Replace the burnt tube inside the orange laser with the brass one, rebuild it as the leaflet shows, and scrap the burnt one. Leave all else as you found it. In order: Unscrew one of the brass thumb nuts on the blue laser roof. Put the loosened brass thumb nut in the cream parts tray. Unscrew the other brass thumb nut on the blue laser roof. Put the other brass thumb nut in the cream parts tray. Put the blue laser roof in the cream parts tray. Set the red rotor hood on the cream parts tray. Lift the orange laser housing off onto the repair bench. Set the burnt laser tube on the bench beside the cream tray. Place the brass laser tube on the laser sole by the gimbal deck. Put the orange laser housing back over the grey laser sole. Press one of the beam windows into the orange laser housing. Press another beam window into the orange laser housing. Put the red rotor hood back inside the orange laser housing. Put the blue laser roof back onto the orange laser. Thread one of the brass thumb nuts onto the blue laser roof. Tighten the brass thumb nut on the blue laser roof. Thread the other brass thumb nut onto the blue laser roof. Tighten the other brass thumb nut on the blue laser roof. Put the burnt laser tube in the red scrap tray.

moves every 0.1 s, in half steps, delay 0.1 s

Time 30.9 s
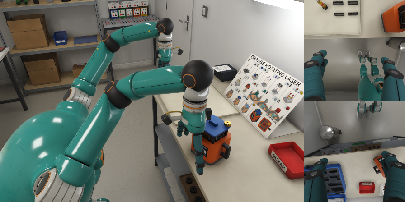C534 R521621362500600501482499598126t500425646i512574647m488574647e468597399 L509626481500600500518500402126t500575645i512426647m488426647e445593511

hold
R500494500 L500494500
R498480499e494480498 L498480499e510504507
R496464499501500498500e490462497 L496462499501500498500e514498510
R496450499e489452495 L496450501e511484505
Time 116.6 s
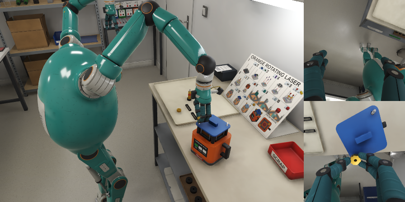C534 R543647432500600500523500403016t500483645i512517646m488517646e493552473 L435599591500600500551500414126t500575645i512426647m488426647e370571613

hold
R498498499
hold
Rt500509497i500492497m500491497
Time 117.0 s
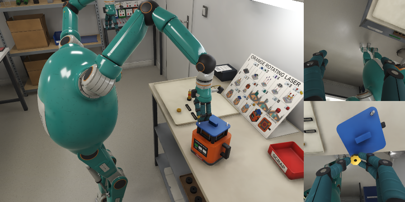C534 R543646432500600500523500403016t500483645i512517646m488517646e493551473 L435599591500600500551500414126t500575645i512426647m488426647e370571613

hold
Re504508507
Re508526529
Re513546548
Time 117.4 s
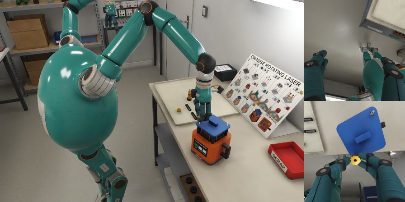C534 R543646432500600501523500403016t500483645i512517646m488516646e493552474 L435599591500600500551500414126t500575645i512426647m488426647e370571613

R500498500e513552548
Re516552540
hold
hold
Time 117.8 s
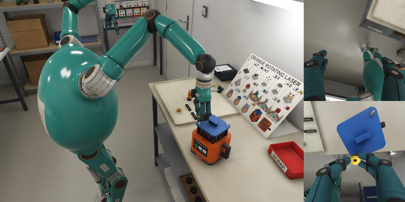C534 R543646432500600500523500403016t500483645i512517646m488516646e496562484 L435599591500600500551500414126t500575645i512426647m488426647e370571613

hold
hold
hold
R499490510499500502500
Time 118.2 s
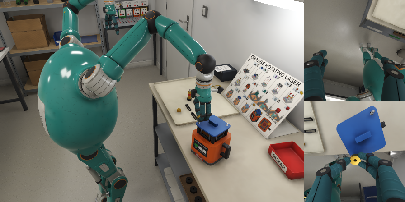C534 R543646432501600501523500403016t500483645i512517646m488516646e496563484 L435599591500600500551500414126t500575645i512426647m488426647e370571613

R497478526
R490480555498498499500
R485492581
R485504596500498500500
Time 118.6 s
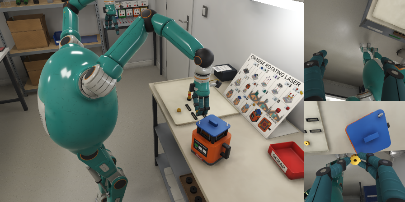C534 R541643440500600500524500403016t500483645i512517646m488516646e492562488 L435599591500600500551500414126t500575645i512426647m488426647e370571613

R484512597
R484530597502496501500
R484544599e456552560
R484554599500496500500e457570562
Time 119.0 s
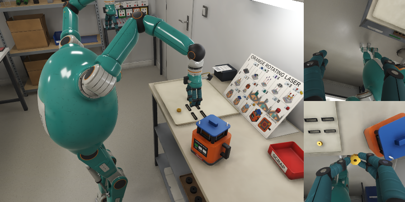C534 R538648461500600500526500403016t500483645i512517646m488516646e481566501 L435599591500600500551500414126t500575645i512426647m488426647e370571613

R484558597500496500500
R484556597500496500500
R485554596502496501500
R485556596502496501500
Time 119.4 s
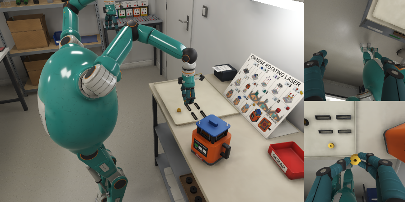C534 R535660482500600499529499404016t500483645i512517646m488516646e471579512 L435599591500600500551500414126t500575645i512426647m488426647e370571613

R484556597
R484556597500496500500
R484556597e470536516
R485556596502496499500e481522509
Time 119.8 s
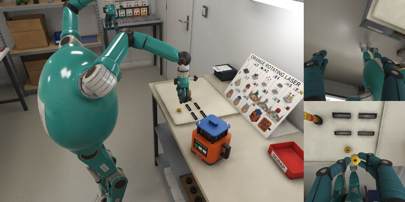C534 R531672503499600499531499405016t500483645i512517646m488516646e463589518 L435599591500600500551500414126t500575645i512426647m488426647e370571613

R492542571e493512504
R499518533
hold
hold
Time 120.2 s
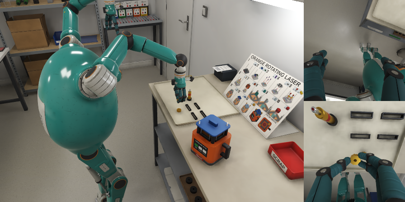C534 R530680515500600500532500405016t500483645i512517646m488516646e461593519 L435599591500600500551500414126t500575645i512426647m488426647e370571613

hold
hold
R501500498 B500500501
R504500495 B499500503
R506500493499502502500 B498500505
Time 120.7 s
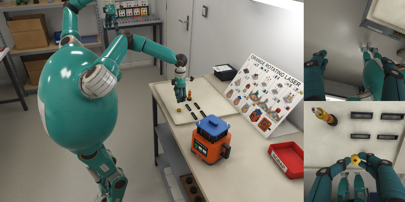C534 R530679515500600500532500405016t500483645i512517646m488516646e461593519 L435599591500600500551500414126t500575645i512426647m488426647e370571613

R507498490499504502500 B497500507
R510498488500504500500 B496500509
R513500485500504500500 B495500511
R513500483500506500500 B494500513
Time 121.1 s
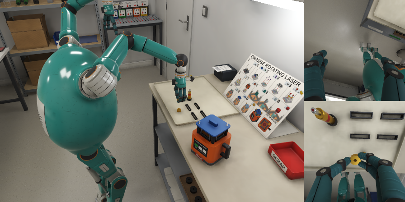C534 R530679515499600500532500405016t500483645i512517646m488516646e462593519 L432599591500600500553500415126t500575645i512426647m488426647e367571612

R516500480500506500500 B493500514
R517500478501506498500 B493500516
R519500476501508498500 B493500517
R521498477500508500500 B492500519
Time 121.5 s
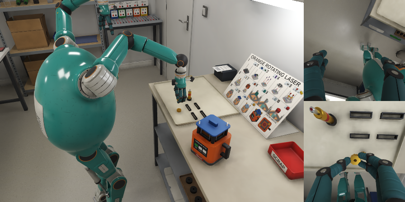C534 R530679515499600500532500405016t500483645i512517646m488516646e461592519 L425599590500600500556500417126t500575645i512426647m488426647e359571608

R522500475500508500500 B491500520
R523500471500508500500 B491499521
R523498469500510500500 B490499522
R525500470500510500500i500494498 B490500523
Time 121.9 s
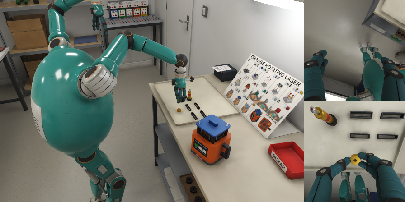C534 R530679514499600500532501405016t500483645i512517646m488516646e462592519 L416599589500600500561500421126t500575645i512426647m488426647e349571603

R526502468498510499500 B490500524
R526500468498510499500 B490500524
R526498468500510500500 B489500524
R526500468500508500500 B489500524
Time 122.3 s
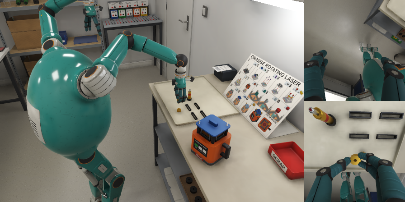C534 R530679514499600500532500405016t500483645i512517646m488516646e462592519 L405599587500600500566500425126t500575645i512426647m488426647e337571596

R526500468500508500500 B489500524
R526500468500510500500 B490500524
R526500468500510500500 B490499524
R525500470500510500500 B490499523
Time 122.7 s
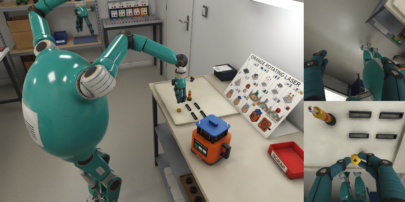C534 R530679514499600500532500405016t500483645i512517646m488516646e462592519 L394599584500600500572500430126t500575645i512426647m488426647e326571588

R525500472501510498500e526494491 B490500522
R522500473501508498500 B491500521
R520500475500508500500 B491500520
R520502475500508500500 B492500519
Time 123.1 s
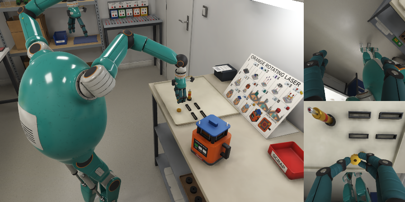C534 R530679514500600500532500405016t500483645i512517646m488516646e462591519 L384598580500600500576500435126t500575645i512426647m488426647e315571580

R519500476500508500500 B492500518
R518498480500506500500 B493500516
R516498482500504500500 B494500514
R513500485500504500500 B495500512
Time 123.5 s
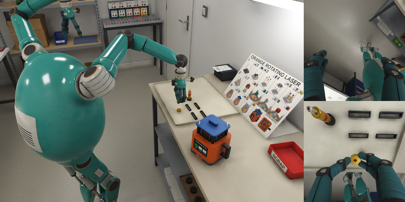C534 R530679514499600500532500405016t500483645i512517646m488516646e462592519 L376599577500600500580500439126t500575645i512426647m488426647e308571573

R512502487500506500500 B495500511
R509500490 B496500509
R507498492500502500500 B497500507
R506498493 B498500505
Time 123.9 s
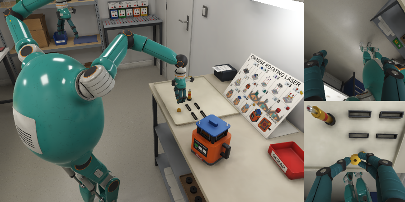C534 R529679514499600500532501405016t500483645i512517646m488516646e462592519 L371599575500600500582500442126t500575645i512426647m488426647e303571569

hold
hold
hold
R500500500
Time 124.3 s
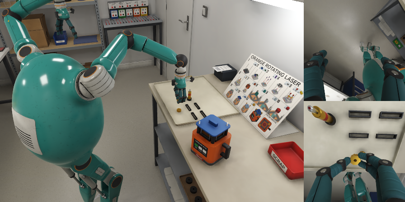C534 R530679514499600500532500405016t500483645i512517646m488516646e462592519 L370599575500600500582500443126t500575645i512426647m488426647e302571568

R500500500500502500500
hold
hold
R498508514e492518506
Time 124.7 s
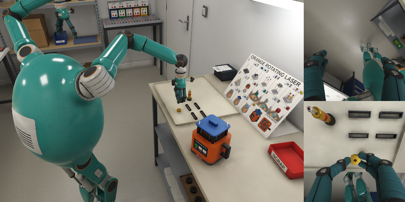C534 R530679514499600500531500405016t500483645i512517646m488516646e462592519 L370599575500600500582500443126t500575645i512426647m488426647e302571568

R496516528e485538510
R496528536e484550512
R496532534501500498500e485552508
R496536520e488552507
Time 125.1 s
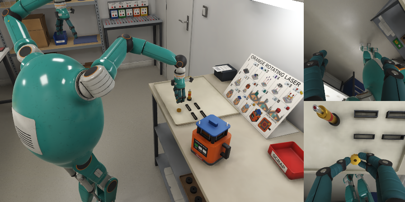C534 R529682519499600500531500405016t500483645i512517646m488516646e460598521 L370599575500600500582500443126t500575645i512426647m488426647e302571568

R500530508e493544504
R500530500
R500524500
R500512500
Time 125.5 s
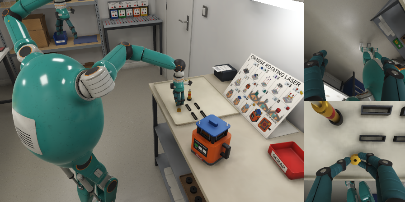C534 R529690521500600500531500405016t500483645i512517646m488516646e458608522 L370599575500600500582500443126t500575645i512426647m488426647e302571568

hold
hold
Rt500505498i500497499m500496498
Rt500501500i500499500m500499500
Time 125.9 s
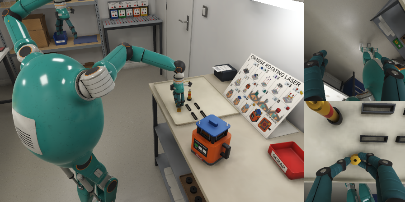C534 R529691521500600500532500405016t500483645i512517646m488516646e458609522 L370599575500600500582500443126t500575645i512426647m488426647e302571568

Rt500498500i500501500m500502500
Rt500497500i500503500m500503500
Rt500496500i500504500m500504500
Rt500493500i500507500m500507500
hold
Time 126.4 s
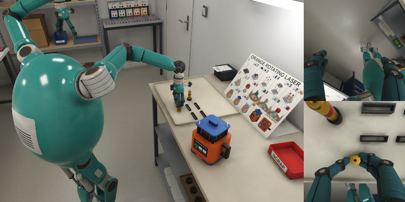C534 R529691521500600500532500405022t500480645i512519646m488519646e458609522 L370599575500600500582500443126t500575645i512426647m488426647e302571568

Ri500504500
hold
hold
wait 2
R500484500
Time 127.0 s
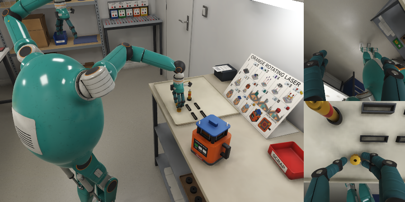C534 R529691521500600500532500405034t500474646i512525646m488525646e458609522 L370599575500600500582500443126t500575645i512426647m488426647e302571568

R501466498t500504500i500497500m500496500
R503456490500504500500t500505500i500496500m500495500
R506456479498510499500
R513452456498520499500i500499500m500499500
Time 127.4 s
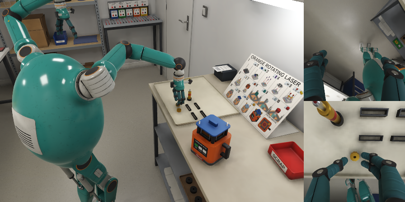C534 R529685521500600501531500405029t500477646i512523646m488522646e458605522 L370599575500600500582500443126t500575645i512426647m488426647e302571568

R519448435499528502500t500505498i500497499m500497499
R525444420499532502500t500502499i500499500m500499500
R528444412498536501500t500499500
R529444408498538499500t500498501
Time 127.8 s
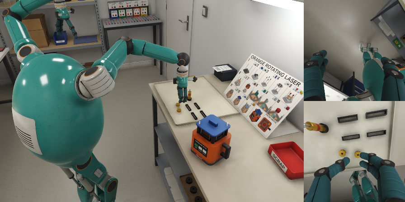C534 R533674508500600500512500401022t500481644i512520646m488520646e461599520 L370599575500600500582500443126t500575645i512426647m488426647e302571568

R528444410498536499500
R526442410498536501500
R526442410498538501500
R528444410498538501500
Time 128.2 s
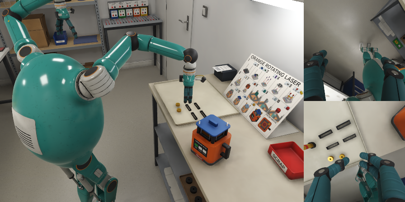C534 R539662489500600499485499401024t500479645i512521646m488520646e471592516 L370599575500600500582500443126t500575645i512426647m488426647e302571568

R528444410498536499500
R526444410498536499500e553464459
R527446408498536501500
R530456405498536501500
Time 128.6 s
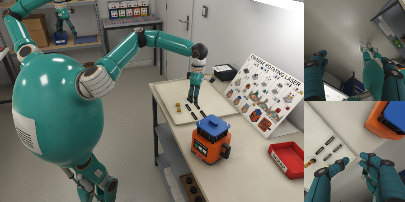C534 R544649469499600498458498409024t500479645i512521646m488520646e482585509 L370599575500600500582500443126t500575645i512426647m488426647e302571568

R531468399498536499500
R532480397498538499500
R532486397498538501500
R529490406499532502500
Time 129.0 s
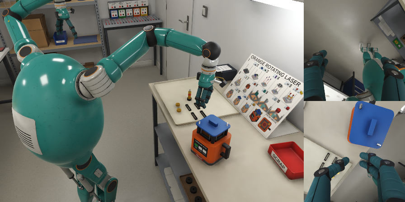C534 R551642448498600498435497424024t500479645i512521646m488520646e495582497 L370599575500600500582500443126t500575645i512426647m488426647e302571568

R523492419500528500500
R517494440498522499500
R511496463498514499500
R505498483
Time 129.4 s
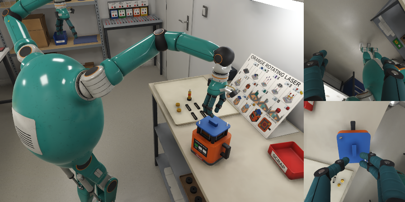C534 R556640430496600498420496440024t500479645i512521646m488520646e505582484 L370599574500600500582500443126t500575645i512426647m488426647e302571568

hold
hold
hold
R501514504
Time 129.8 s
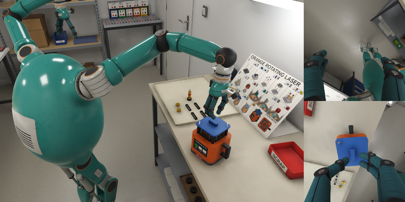C534 R557640428496600498419495442024t500479645i512521646m488520646e507582482 L370599575500600500582500443126t500575645i512426647m488426647e302571568

R500528508500498500500
R500538508
R498540506
R499536502
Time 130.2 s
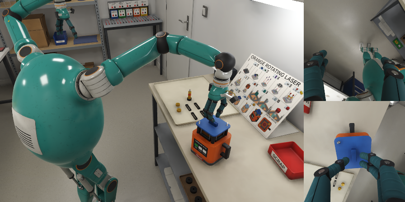C534 R557646430496600497419495441024t500479645i512521646m488520646e507585483 L370599575500600500582500443126t500575645i512426647m488426647e302571568

R500528500
R500514500
hold
R500500500
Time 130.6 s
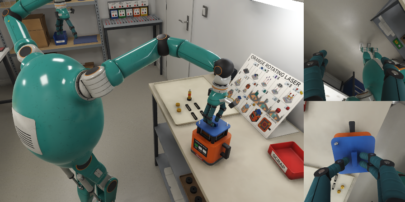C534 R557651430496600497419495441024t500479645i512521646m488520646e507588484 L370599575500600500582500443126t500575645i512426647m488426647e302571568

Rt500505500i500496500m500496500
hold
Rt500505500m500496500
Rt500505500i500496500m500495500
Rt500505500i500496500
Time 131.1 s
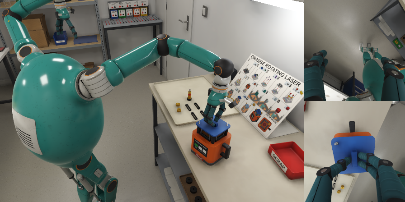C534 R557651430496600497419495441015t500484645i512517646m488516646e507588484 L370599575500600500582500443126t500575645i512426647m488426647e302571568

Rt500505500m500495500
Rt500499500i500496501m500501500
Rt500503499i500499500m500497499
Rt500510496i500494498m500493497
Rt500516493i500491496m500488496
Rt500517492i500489495m500487495
Ri500488495m500486495
